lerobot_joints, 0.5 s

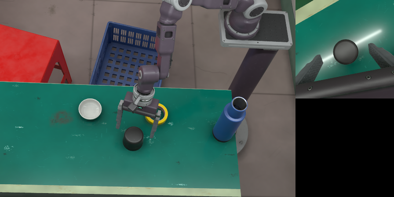R joints -19 60 35 103 -71 18 27, 483 363 101, 9 33 -94, 97 -26 0, 110. Camera 585 1023 1658, -8 -45 -89, -100 1 9
{"j1.pos": -19.1, "j2.pos": 59.8, "j3.pos": 35.0, "j4.pos": 103.0, "j5.pos": -71.2, "j6.pos": 17.6, "j7.pos": 27.2, "grip.pos": 100}

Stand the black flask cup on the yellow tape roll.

{"j1.pos": -27.1, "j2.pos": 65.9, "j3.pos": 21.1, "j4.pos": 99.3, "j5.pos": -81.7, "j6.pos": 6.0, "j7.pos": 39.3, "grip.pos": 100}
